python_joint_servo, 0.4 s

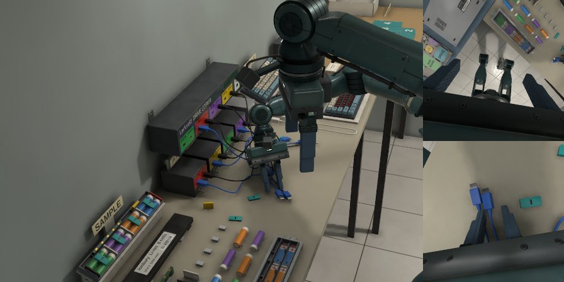R joints 61 72 -75 82 113 -79 -99, 422 -383 18, -10 49 -87, 98 22 0, 28. L joints 148 10 -126 59 -32 105 -142, 454 102 466, 0 0 -100, 0 -100 0, 110. Torso joints 329. Base. Camera 602 806 915, -1 -85 -52, -100 6 -7
right.servo_j([1.063, 1.248, -1.305, 1.435, 1.973, -1.382, -1.726])
right.gripper.move(0.028)
left.servo_j([2.585, 0.181, -2.201, 1.038, -0.566, 1.835, -2.479])
left.gripper.move(0.110)
torso.move(0.329)
base.move(0.000, 0.000, 0.000)

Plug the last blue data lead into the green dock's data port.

right.servo_j([1.051, 1.252, -1.304, 1.482, 1.973, -1.358, -1.692])
right.gripper.move(0.018)
left.servo_j([2.584, 0.180, -2.202, 1.036, -0.566, 1.835, -2.480])
